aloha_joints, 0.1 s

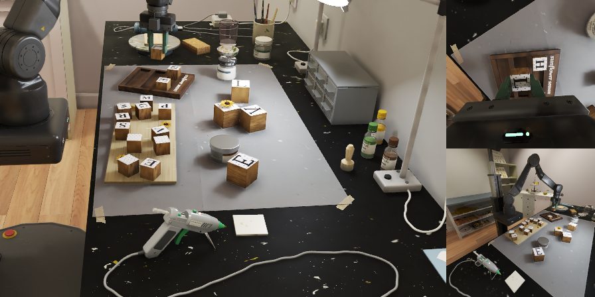R joints -51 44 80 0 56 162, 449 373 112, 0 -1 -100, 93 -37 0, 37. Torso joints 416. Base. Camera 371 -1443 764, 15 86 -49, 99 -15 5
[-0.885, 0.771, 1.390, 0.000, 0.986, 2.832, 0.34, 0.416, 0.000, 0.000, 0.000]

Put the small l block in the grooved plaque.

[-0.892, 0.810, 1.376, 0.004, 0.956, 2.837, 0.25, 0.416, 0.000, 0.000, 0.000]
